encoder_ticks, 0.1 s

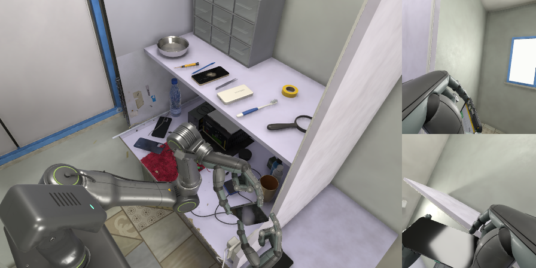R joints -2 -3 134 86 -21 12, 500 -147 371, 35 81 46, 71 -55 44, 54, tips 17 6 148, 18 105 149, 8 52 88, -11 48 79, -25 47 71. L joints 58 -9 131 54 -103 49, 449 -116 486, -23 -77 -59, -71 55 -44, 45, tips 18 -14 148, 18 -99 149, 8 -54 74, -12 -51 67, -26 -50 61. Torso joints 681. Camera 116 -314 1131, 46 52 -72, 77 -63 3
2028,2010,3576,3031,1807,2189,54,17,6,148,18,105,149,8,52,88,-11,48,79,-25,47,71,2710,1941,3541,2667,873,2608,45,18,-14,148,18,-99,149,8,-54,74,-12,-51,67,-26,-50,61,681

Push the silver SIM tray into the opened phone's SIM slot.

2028,2010,3576,3031,1807,2188,33,18,14,148,18,94,149,7,52,88,-11,48,79,-25,46,70,2711,1942,3542,2668,873,2607,29,21,-57,137,23,-54,138,8,-53,75,-13,-51,67,-26,-50,60,681
